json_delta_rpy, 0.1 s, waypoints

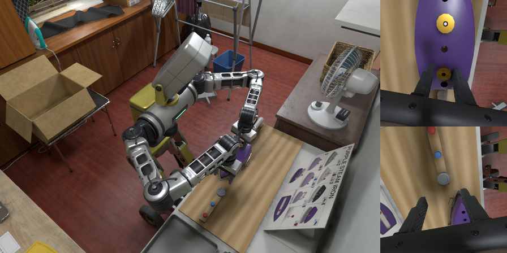R 402 -105 170, 0 0 -100, -100 2 0, 60. L 368 140 98, 0 0 -100, -98 22 0, 33. Base. Camera 602 -630 1065, -39 56 -74, 82 57 0

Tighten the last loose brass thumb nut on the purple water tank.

{"right": {"position": {"x": 0.4, "y": 0.3, "z": -0.6}}, "left": {"position": {"x": 0.0, "y": -0.3, "z": -0.3}, "rotation": {"roll": 0.0, "pitch": 0.0, "yaw": -3.1}}, "base": {"forward": -0.6, "left": 0.0, "turn_left": 0.0}}
